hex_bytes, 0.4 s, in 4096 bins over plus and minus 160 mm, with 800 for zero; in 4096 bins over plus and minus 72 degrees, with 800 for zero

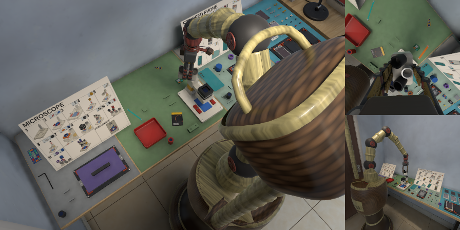R 107 1067 792, -1 100 0, 14 0 99, 55. Base. Camera 2092, 3 89 46, 100 -3 0

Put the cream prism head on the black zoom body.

4725E57BF7FC7FD465A75800800800
